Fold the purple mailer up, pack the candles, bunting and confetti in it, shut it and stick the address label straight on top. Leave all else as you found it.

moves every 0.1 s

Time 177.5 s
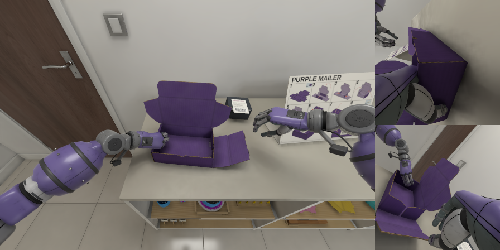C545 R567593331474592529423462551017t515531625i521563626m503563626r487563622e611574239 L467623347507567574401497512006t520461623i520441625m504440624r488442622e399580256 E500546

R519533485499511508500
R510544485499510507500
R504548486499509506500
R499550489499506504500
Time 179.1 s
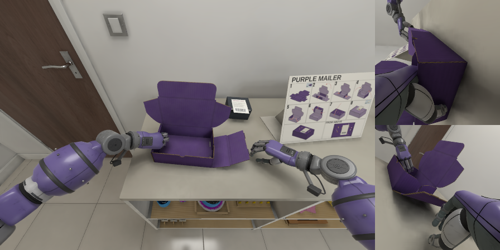C545 R569622324468589532438454563017t515531625i521563626m503563626r487563622e601587222 L467623346507567574401497511006t520462623i520441625m504440624r488442622e399580256 E500546

R481495506503493503500
R479493509504492504500t500493500i500506500m500506500r500506500
R480492511504491505500t500499500i500501500m500502500r500501500
R482491511504492505500t500494500i500506500m500506500r500506500
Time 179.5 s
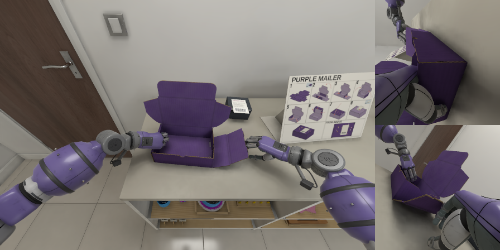C545 R561619327459585533433448553025t515527625i521567626m504567626r487568622e598590228 L467623346507567574401497511006t520461623i520441625m504440624r488442622e399580256 E500546

R482489510504493505500m500504500
R482487506504495506500m500505500
R483485503504496506500t500500499i500500499m500501500r501500500 Lm500500501
R482486502504496507500t500497500i500503500m500504500r500503500
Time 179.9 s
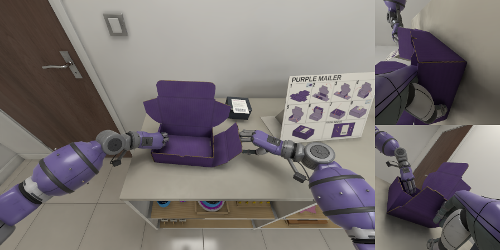C545 R553613330449579534434439544033t515523625i521571626m504571626r487571622e594592233 L467623346507567574401497511006t520461623i520441625m504440624r488442622e399580256 E500546

R481487502505495508500t500498500i500501500m500503499r500501500 Lm500501500
R479490502506495509500t500495500i500505500m500507499r500505500 L500500500
R478492502505496510500t500498500i500502500m500502500r500502500
R478494502505496510500t500495500i500506500m500504500r500505500
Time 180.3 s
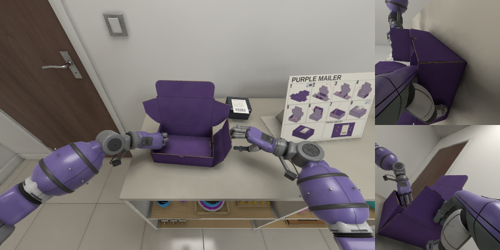C545 R543608331437569536440427534040t515520624i521573625m504576625r488575622e588596236 L467623346507567574401497512006t520461623i520441625m504440624r488442622e398579256 E500546

R478495502505497509500t500497500m500501500r500502500
R476498502504497508500t500495500i500509500m500503500r500504500
R476500503503497506500t500498500i500506500m500501500r500502500 Lt501491497
R476502504502498503500t500495500i500509500m500504500r500505500
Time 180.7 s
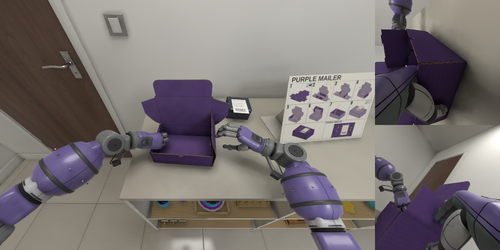C545 R533606332427558537448419526048t515516624i521579625m504578625r488579622e580600239 L467623346507567574401497512006t521462623i520441625m504441624r488443622e398579256 E500546

R476503505500497500500
R478506505497495494500t500497500i501506500
R481509506495494489500t500501500i501502500m500499500r500499500 Lr500502499
R487510505494494485500i501499500 Li500503499
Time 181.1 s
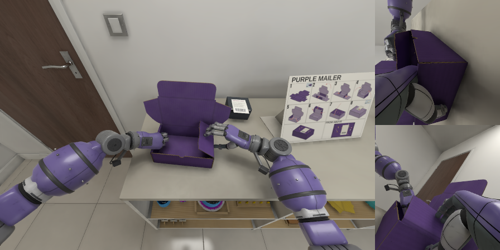C545 R523609334430564530441423525056t514512624i521585625m504581625r488582622e578600245 L467623346507567574401497511006t521462623i520441624m504441624r488442622e398579256 E500546

R492509504494494484500t501501500m500498500r500497500
R495509504494493484500i500495500m500496500r500497500
R498508504494493483500t501500500i499492500m500496500r500495500 Lr500501500
R500507505495493483500i499495500m500501500r500495500
